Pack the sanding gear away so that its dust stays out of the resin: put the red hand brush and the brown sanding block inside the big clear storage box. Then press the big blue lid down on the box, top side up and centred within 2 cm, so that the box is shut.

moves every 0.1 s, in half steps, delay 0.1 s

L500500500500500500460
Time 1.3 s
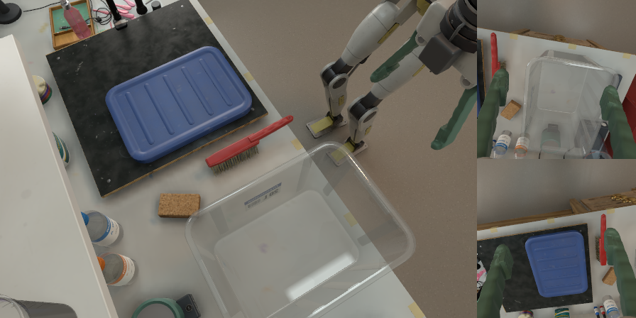C566 R526602423500600500548500412124e517513497 L560609317500600500548500412124e633522321

L507524505504500510460e539514483
L515562513510498529460e596538460
L523586519515498540500e632560448
L526594525518498546460e641578452
L523594528518498546460e639594459
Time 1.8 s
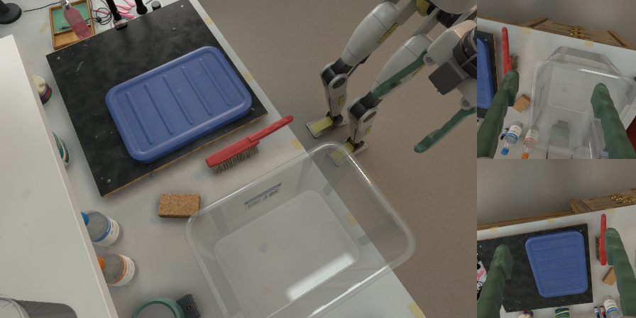C566 R526602423500600500548500412124e517513497 L565628321471595510546523414078e656534312

L516578526515498540473e613592472
L511560520512498530500e584582482
L509550516510498526500e571578489
L512550513509498524500e573598490
L511542509508498520500e560596494
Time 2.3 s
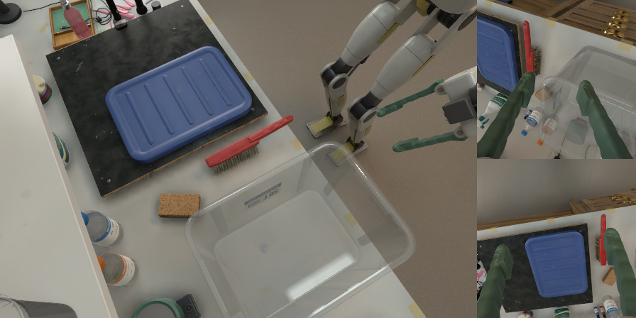C566 R526602423500600500548500412124e517513497 L568644326446582519538544419058e681558307

L508534509506500516500e544572500
L503526509504500513500e530536505
L502526511505500512500e521518508
L504528510505500512500e521502508
L504528507504498513500
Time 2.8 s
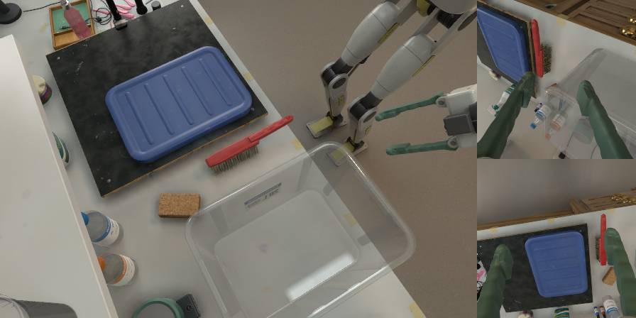C566 R526602423500600500548500412124e517513497 L569652329436573523532552421058e689569308

L505526506505498514500
L504532507508498517500
L498544513510498526500
L494554520513498534500
L485560522513498537500
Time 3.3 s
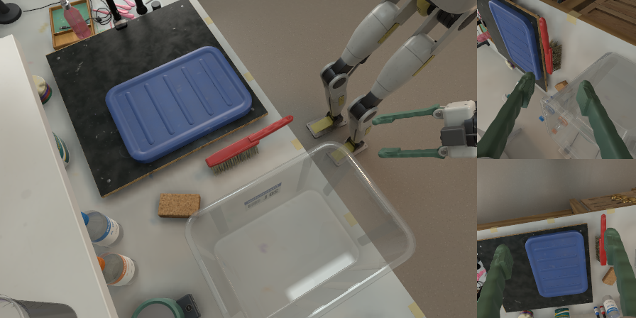C566 R526602423500600500548500412124e517513497 L568662332423557527521564426058e691572308

L472564523510496537500
L455564528502496520500
L438560530488494490500
L424552530478494471500
L418536527477496469500
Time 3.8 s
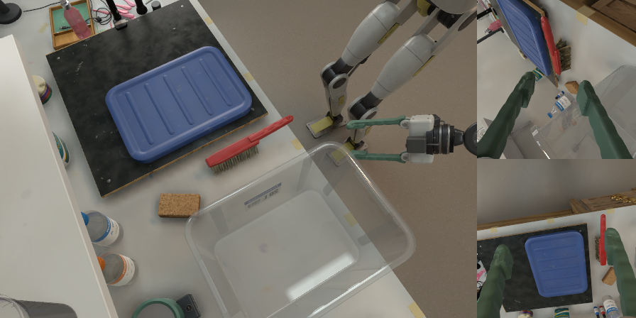C566 R526602423500600500548500412124e517513497 L555678339418553522520562424058e684602305

L414524522480496472500
L412516519481496474500e378594495
L412512519481496474500e353576497
L412512519483496475500e337558504
L412512519483496475500
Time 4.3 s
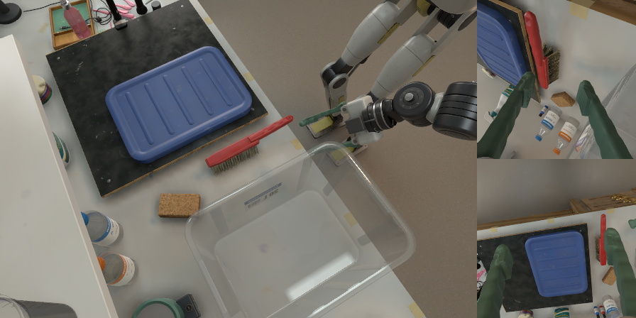C566 R526602423500600500548500412124e517513497 L530683345432573509535542416058e651625305

L412510519483496475500
L412510519481496474500
L413514521483496472500
L417514520481496471500e332468560
L430520516480496470500e343444563
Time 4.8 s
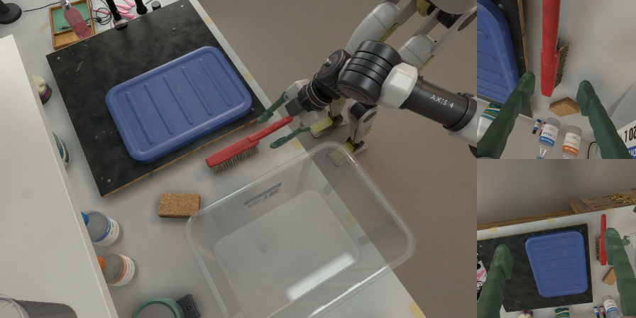C566 R526602423500600500548500412124e517513497 L506686350452587494545519413058e604626316

L440524512479496468500e354428570
L460520507483496472500e393440561
L482506501491498487500e449468533
hold
hold
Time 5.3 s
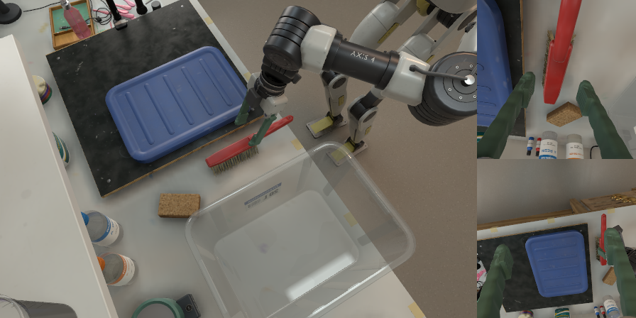C566 R526602423500600500548500412124e517513497 L497690352468593482548500412058e581614328

hold
L492544500e500504500
L485582498e500518508
L487578495e501526510
L492550497501500501460
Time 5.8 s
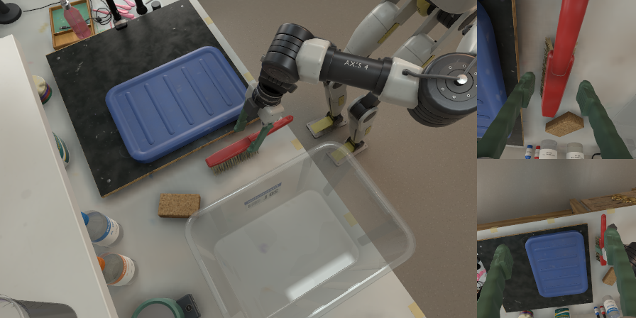C566 R526602423500600500548500412124e517513497 L494703351468593482548500412058e581617329

L499526499501500501460
L500506500499500501460
L500500500499500501460
L500500500500500500460
L499500499500500500490
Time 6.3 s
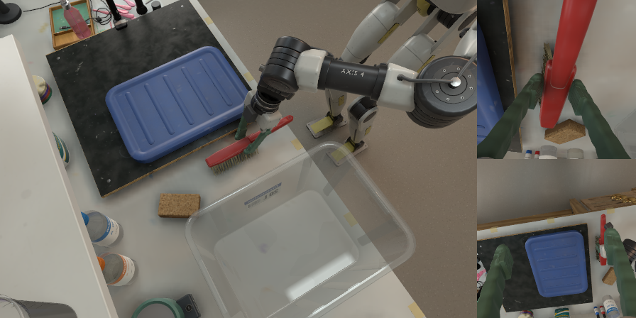C566 R526602423500600500548500412124e517513497 L494705351468593482548500413035e581618330

L499492499500500500490
L503448494500500500490
L503398489e497426473
L509376475500502500500e499382460
L516378461500502500500e509364456
